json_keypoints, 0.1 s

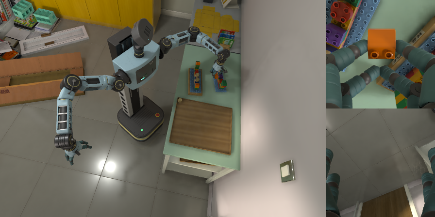R 216 -671 228, 0 0 -100, 0 100 0, 112, tips 19 -66 131, 19 66 131, -19 66 131, -19 -66 131. L 440 470 133, 0 0 -100, -31 -95 0, 26, tips 19 22 131, 19 -20 131, -19 -7 127, -19 5 127. Base. Camera 741 -612 1358, -28 39 -88, 75 66 5
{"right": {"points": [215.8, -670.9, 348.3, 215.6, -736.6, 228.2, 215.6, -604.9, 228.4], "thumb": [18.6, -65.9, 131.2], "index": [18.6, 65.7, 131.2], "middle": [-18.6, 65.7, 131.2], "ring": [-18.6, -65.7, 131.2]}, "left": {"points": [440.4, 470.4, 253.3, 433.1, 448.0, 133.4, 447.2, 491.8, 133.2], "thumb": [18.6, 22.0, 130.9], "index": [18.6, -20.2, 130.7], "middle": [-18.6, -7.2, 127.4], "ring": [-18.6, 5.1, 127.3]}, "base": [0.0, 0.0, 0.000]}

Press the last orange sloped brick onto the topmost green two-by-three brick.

{"right": {"points": [216.3, -671.0, 348.2, 216.0, -736.6, 228.1, 216.0, -604.9, 228.3]}, "left": {"points": [471.6, 480.0, 263.6, 463.8, 466.5, 143.7, 479.2, 493.4, 143.6], "thumb": [18.6, 12.1, 127.9], "index": [18.6, -5.2, 125.2], "middle": [-18.6, -3.7, 125.9], "ring": [-18.6, 1.5, 125.4]}, "base": [0.1, -0.2, 0.000]}
